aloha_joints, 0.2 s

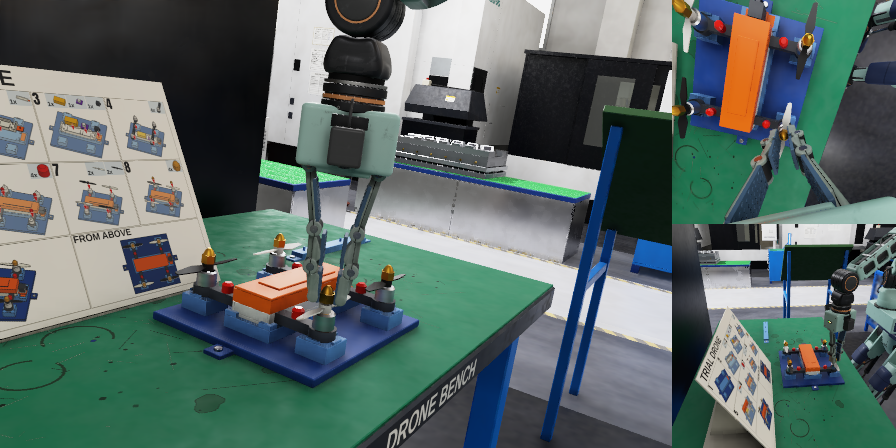R joints -73 45 -46 94 37 57 76, 424 351 92, 0 0 -100, -88 -48 0, 15. Torso joints 346. Base. Camera 109 888 287, 50 -84 -21, -84 -53 13
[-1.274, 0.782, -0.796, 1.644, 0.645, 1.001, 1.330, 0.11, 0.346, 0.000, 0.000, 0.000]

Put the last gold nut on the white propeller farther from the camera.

[-1.334, 0.834, -0.903, 1.646, 0.745, 1.042, 1.713, 0.08, 0.346, 0.000, 0.000, 0.000]
